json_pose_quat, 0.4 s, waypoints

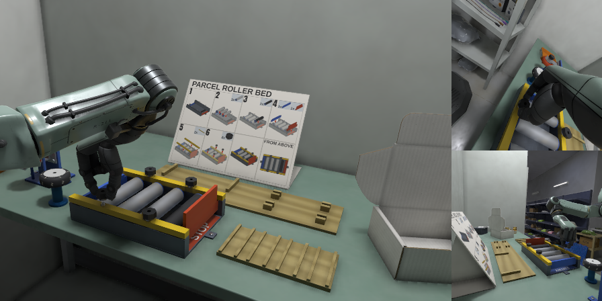R 488 34 917, 0 0 -100, -8 100 0, 12, tips 20 34 149, 21 75 150, 8 54 76, -13 52 68. Camera 15 -529 1283, 81 46 -35, 51 -86 6
{"arm": {"position": [0.488, 0.034, 0.917], "rotation": [0.002, 0.040, -0.999, 0.000], "gripper": 0.012, "thumb": [0.020, 0.034, 0.149], "index": [0.021, 0.075, 0.150], "middle": [0.008, 0.054, 0.076], "ring": [-0.013, 0.052, 0.068]}}

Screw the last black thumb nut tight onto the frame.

{"arm": {"position": [0.488, 0.036, 0.911], "rotation": [0.003, 0.040, -0.999, 0.001], "gripper": 0.000, "thumb": [0.020, 0.046, 0.146], "index": [0.023, 0.063, 0.146]}}
